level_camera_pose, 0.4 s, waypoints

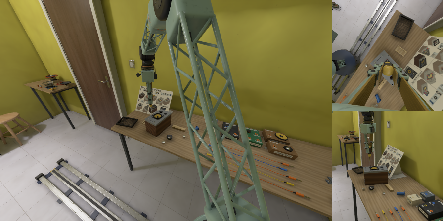R -126 409 807, 0 100 0, -3 0 100, 30. Base. Head -24 32. Camera 722, 0 54 84, 100 0 0
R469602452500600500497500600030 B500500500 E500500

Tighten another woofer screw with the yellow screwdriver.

R469603452500600500560500580022
